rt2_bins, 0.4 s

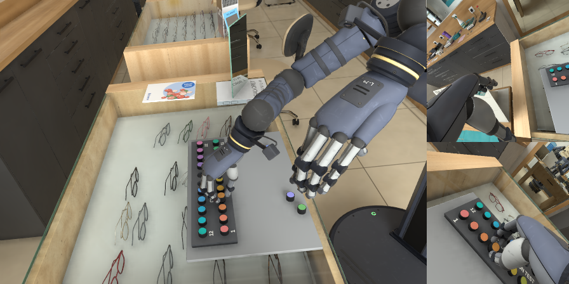R 657 -154 843, 2 0 -100, 99 -13 2, 15, tips 15 33 125, 24 62 125, 6 62 125, -10 41 61, -22 40 55. L 601 112 1115, 0 0 -100, -100 0 0, 96, tips 15 12 123, 21 -106 124, 4 -106 125, -13 -107 122, -28 -104 102. Base. Camera 886 356 1435, -32 -73 -61, -88 46 -9

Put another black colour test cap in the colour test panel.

0 128 128 125 128 128 128 210 127 123 129 128 131 129 128 131 129 128 128 128 128 128 128 128 128 128 128 128 128 0 128 128 128 128 128 128 128 128 128 128 128 128 128 128 128 128 128 128
